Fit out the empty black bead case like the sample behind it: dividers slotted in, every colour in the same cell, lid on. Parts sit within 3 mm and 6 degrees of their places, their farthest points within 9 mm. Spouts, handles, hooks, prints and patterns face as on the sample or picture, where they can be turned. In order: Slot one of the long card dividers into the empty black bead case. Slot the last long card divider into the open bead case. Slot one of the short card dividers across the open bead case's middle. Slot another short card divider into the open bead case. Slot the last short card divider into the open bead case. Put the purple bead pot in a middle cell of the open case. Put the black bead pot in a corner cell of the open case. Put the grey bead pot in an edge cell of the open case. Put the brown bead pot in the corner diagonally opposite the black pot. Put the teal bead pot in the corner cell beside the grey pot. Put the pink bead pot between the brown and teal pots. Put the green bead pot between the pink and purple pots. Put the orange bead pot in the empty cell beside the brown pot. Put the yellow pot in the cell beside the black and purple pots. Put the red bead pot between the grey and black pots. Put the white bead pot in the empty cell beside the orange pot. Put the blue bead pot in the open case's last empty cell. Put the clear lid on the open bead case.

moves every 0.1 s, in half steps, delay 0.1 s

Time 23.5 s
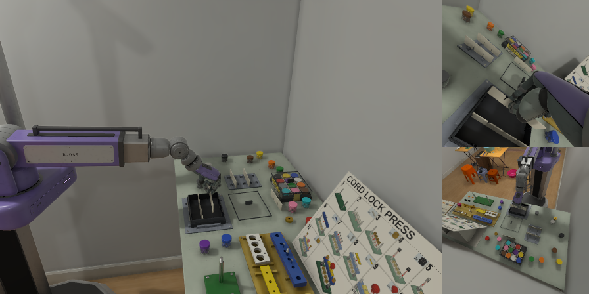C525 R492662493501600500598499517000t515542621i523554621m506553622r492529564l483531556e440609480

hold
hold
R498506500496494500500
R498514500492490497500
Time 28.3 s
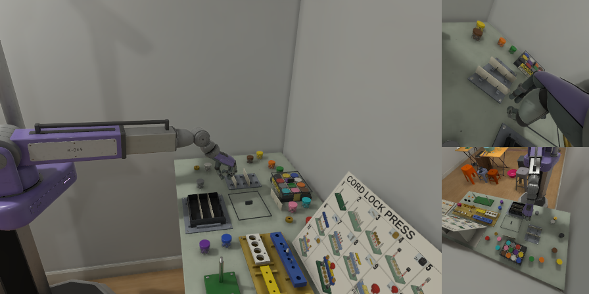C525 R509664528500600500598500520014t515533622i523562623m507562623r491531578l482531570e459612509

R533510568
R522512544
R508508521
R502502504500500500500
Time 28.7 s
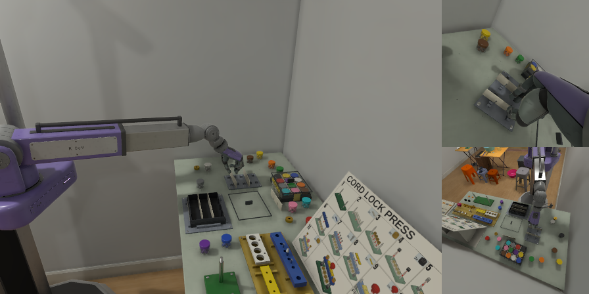C525 R517667543500600500598501520014t515533622i523562623m507562623r491532578l482532570e468614522

R498498498
hold
R498500498
R498510498
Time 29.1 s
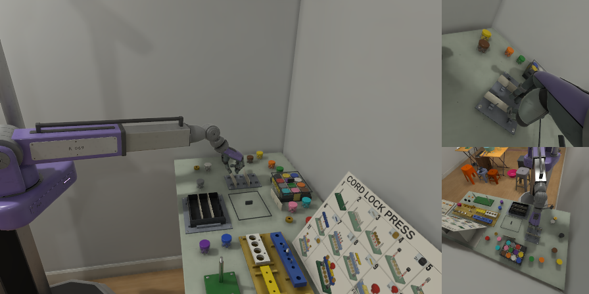C525 R517668544499600500598501520014t515533622i523562623m507562623r491532578l482532570e469615523

R498522498
R498528498
R498526498
R498514498
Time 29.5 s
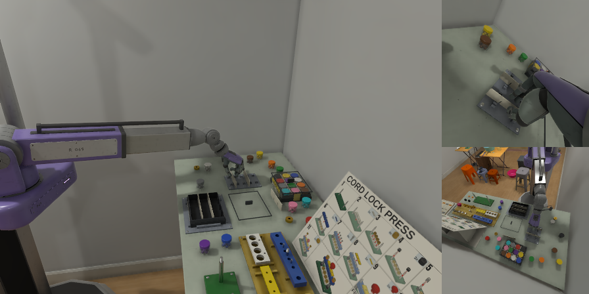C525 R517673543499600500598501520014t515533622i523562623m507562623r491532578l482532570e469618523

hold
hold
Rt500501500i500498499m500499500
R498498500t500505500i500495499m500496500
Ri500497499
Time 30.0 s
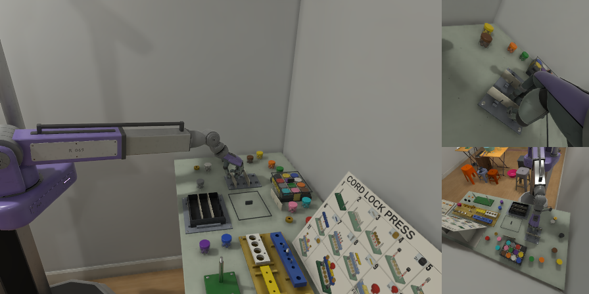C525 R517674543499600500598501520013t515533622i523561622m507562623r491532578l482532570e469620523

Ri500499500m500496500
Rt500504500m500496500
Rm500496500
Rt500504500i500499499m500496500
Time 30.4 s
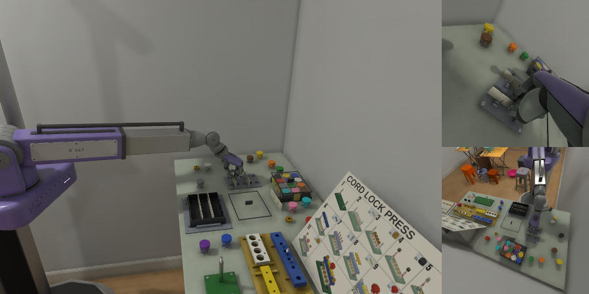C525 R517674544499600500598501520005t515538622i523559622m507557623r491532578l482532570e469620523

Rt500504500i500496499m500495500
Rt500504500i500499500
Rt500500499i500505501m499500500
R498498498t501507497i500503501m499497498r500499499l501500500
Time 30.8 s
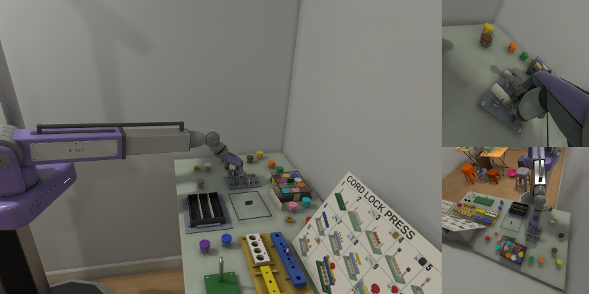C525 R517674544499600500598501520000t515540622i524557622m507553623r491532578l482532570e469620523

Rt502513493i499499499m499493496r500499496l501499497
R498494498t502517492i499494498m499490495l502499496
R498478498500502498500t502515493r500499496
R496458496m499490495r500499496l502500496
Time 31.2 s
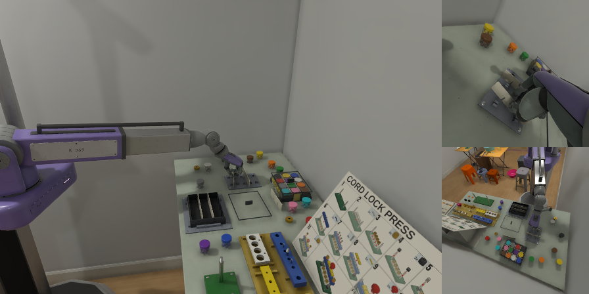C525 R517674543500600500598501520000t515543621i523559622m506554623r492531575l483531567e468620523

R495444491500506500500t501514494r500499496l501499496
R491440485500512500500r500499496
R486452476500518500500t501513494r500499496l501499496
R483468470500524500500
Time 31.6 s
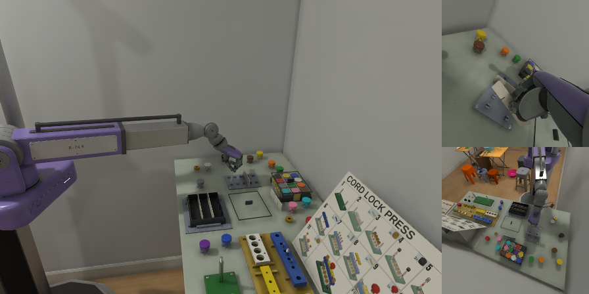C525 R516663541500600500599500514000t517544620i523559622m506553623r492529571l483530563e467612523

R478482462500530500500t499512495i499495499r500499496l501500497
R474486455500536500500t498512495r500499496
R473488451500538500500
R475490451500540500500r500500496l500501499
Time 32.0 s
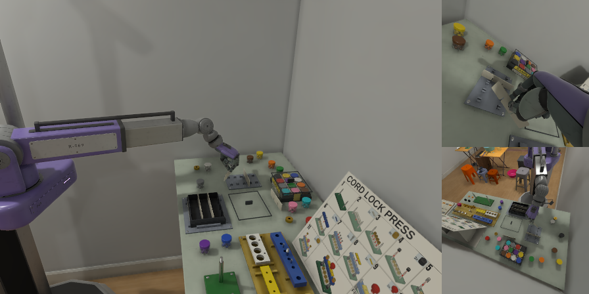C525 R512659533500600500600500492000t517544621i523560622m506553623r492528568l484530559e462608521

R475492451498540500500
R475492451498538500500
R473494451500538500500t497511495r500500497l500501499
R473494451500540502500
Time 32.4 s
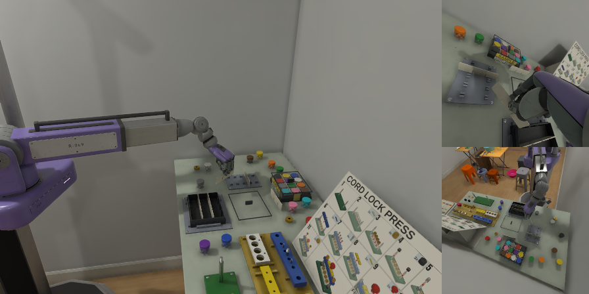C525 R507658523500600500593500464000t517544621i523560622m506553623r492528566l483531557e457607519

R473496451500540502500
R475496451498538500500
R475500451498538500500
R475500451500538500500t496511495m499490495
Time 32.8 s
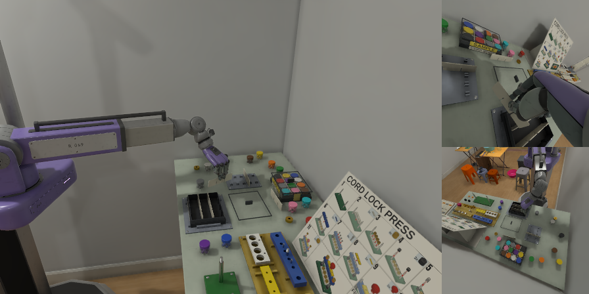C525 R502658513500600500580500440000t517544621i523560622m506553623r492528564l483531556e454606516

R473502451500540502500
R473502451500540502500
R475504453498538500500
R475506451498538500500
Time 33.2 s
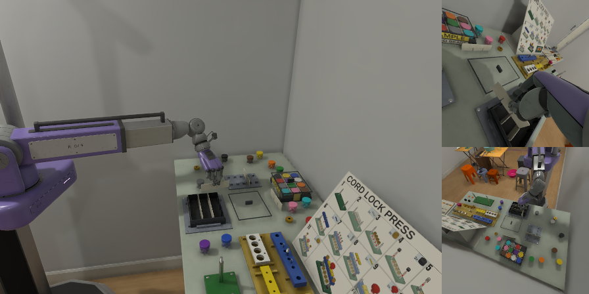C525 R496658503500600501559500420000t516544621i523560622m506553623r492528564l483531556e454607513

R475506451500538502500t495511495
R475506451500538502500
R475506453500538500500
R476508457500534500500
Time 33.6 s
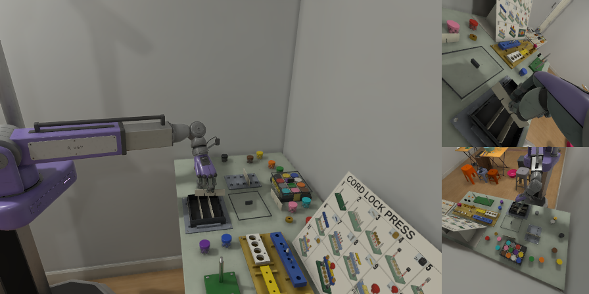C525 R491660494500600500535500406000t516544621i523560622m506553623r492528564l483531556e454608509

R481508466500526500500
R488506477498518502500
R493502487500510502500
R496500496500504500500
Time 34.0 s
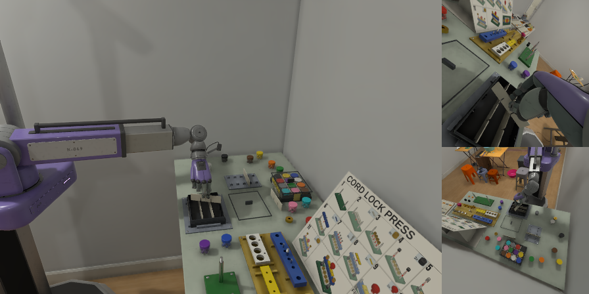C525 R488662488500600500518500402000t516544621i523560622m506553623r492528564l483531556e455610505

hold
hold
R498498500496492502500
R498498500494482501500
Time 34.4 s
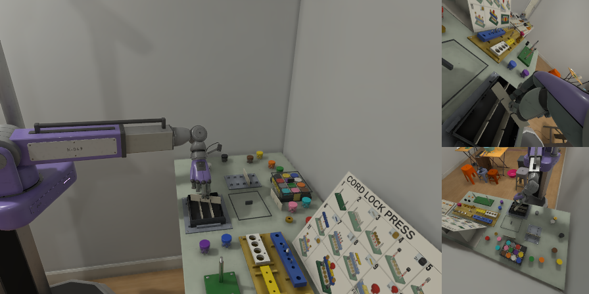C525 R488662487500600500518500402000t516544621i523560622m506553623r492528564l483531556e456610505

R498500500490476501500
R498500502490474499500
R498500502488474499500
R496500502488472499500
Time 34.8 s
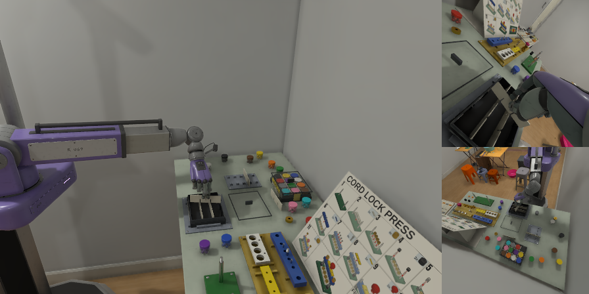C525 R488662488500600493534493406000t516544621i523560622m506553623r492528564l483531556e452611506

R496502502490474497500
R496502500494480497500
R498500498496490500500
R498498498498496500500
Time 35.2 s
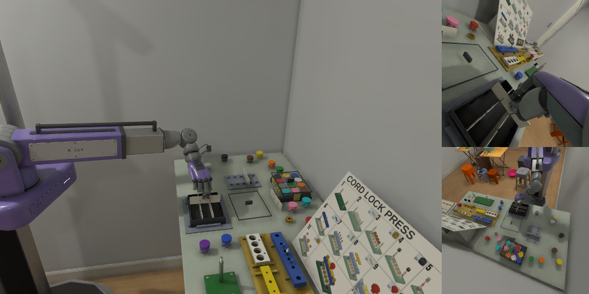C525 R487663488502599487548487413000t516544621i523560622m506553623r492528564l483531556e446614507

hold
hold
R500500500502500498500
R500504500
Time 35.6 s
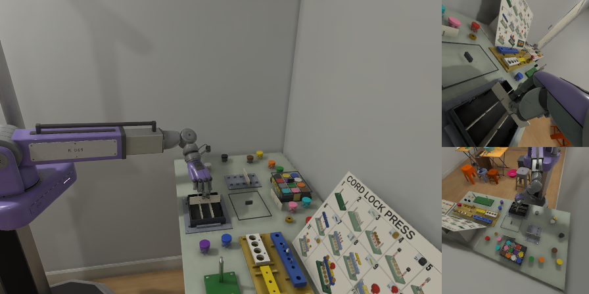C525 R487663488503599486550486414000t516544621i523560622m506553623r492528564l483531556e446614507

R498506498
R498506498500502498500
R498506498
R498508498500500500500
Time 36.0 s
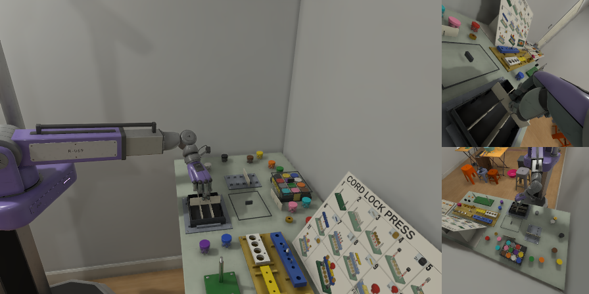C525 R487664488504599486549486414000t516544621i523560622m506553623r492528564l483531556e445615507

R498508498
R498506498
hold
R500502500
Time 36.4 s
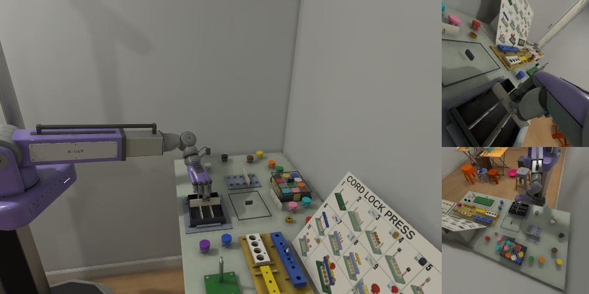C525 R487666488504599486550486414000t516544621i523560622m506553623r492528564l483531556e445616507

hold
R498500498
hold
R498500498504500498500
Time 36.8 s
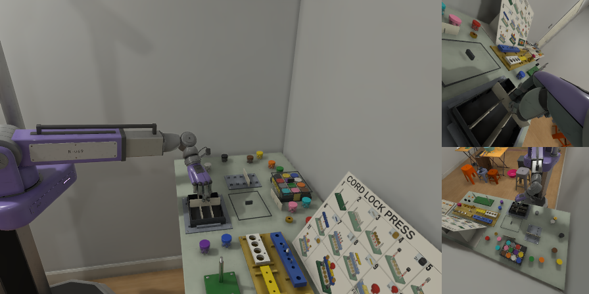C525 R487666488504599486550486414000t516544621i523560622m506553623r492528564l483531556e446617507

R500502498508500499500
R500506498506500499500
R498510498
R498514498
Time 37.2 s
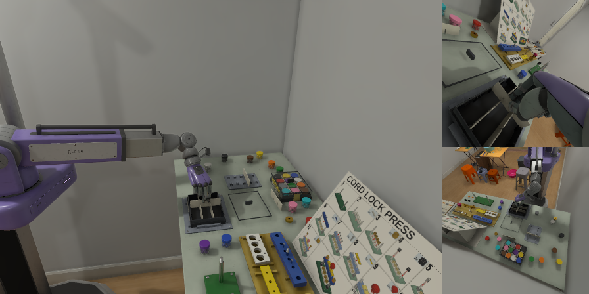C525 R488667488505599490549489414000t516544621i523560622m506553623r492528564l483531556e445617505

R498516498
R500516498
R500516500
R500516498
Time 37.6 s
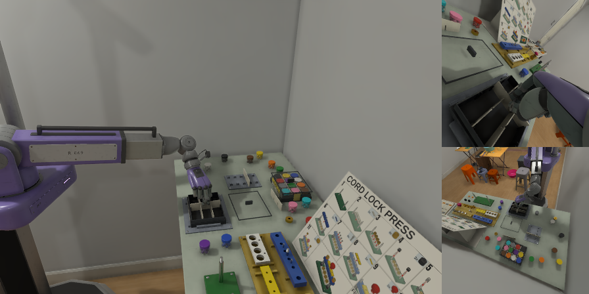C525 R488670488505599490549489414000t516544621i523560622m506553623r492528564l483531556e445619505

R498514498
hold
hold
R498500498t496508496m500492496
R498498498t499503499i500498500m500497499
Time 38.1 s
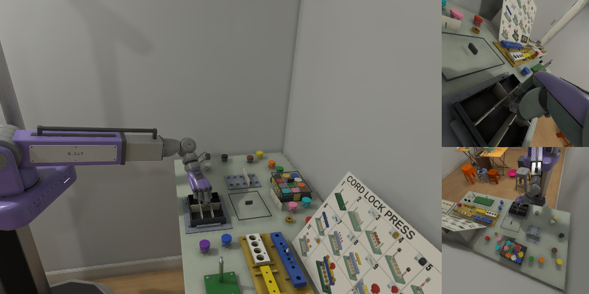C525 R488672488505599490549489414000t516544621i523560622m506553623r492528564l483531556e445621505

Rt500499500i500501500m500501500r500500501
Rr500499500
Ri500501500m500501500r500500499
Rt499499500i500502500m500501500r500500499
R498496500t499497500i500504500m500503500
R500492500t499496500i500504500m499504500
R502478498i500502500r500500501l500500501
